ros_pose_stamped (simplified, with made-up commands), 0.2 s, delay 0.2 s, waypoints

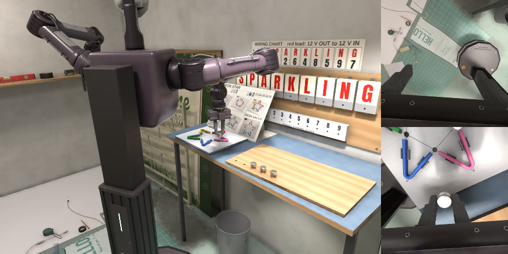R 412 -214 94, 0 0 -100, 61 -79 0, 25. L 327 463 330, 0 0 -100, 0 -100 0, 110. Base. Camera -777 -601 571, 86 40 -33, 40 -91 -5
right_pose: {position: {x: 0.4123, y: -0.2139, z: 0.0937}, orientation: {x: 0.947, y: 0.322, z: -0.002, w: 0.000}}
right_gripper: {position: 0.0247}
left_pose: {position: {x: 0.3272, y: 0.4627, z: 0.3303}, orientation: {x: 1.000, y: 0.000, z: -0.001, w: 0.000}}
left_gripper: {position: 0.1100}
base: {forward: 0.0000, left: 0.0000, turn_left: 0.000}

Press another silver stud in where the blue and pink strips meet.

right_pose: {position: {x: 0.4427, y: -0.1823, z: 0.0938}, orientation: {x: 0.945, y: 0.327, z: -0.003, w: -0.002}}
right_gripper: {position: 0.0000}
left_pose: {position: {x: 0.3271, y: 0.4626, z: 0.3315}, orientation: {x: 1.000, y: 0.000, z: -0.001, w: 0.001}}
base: {forward: 0.0001, left: 0.0004, turn_left: 0.000}
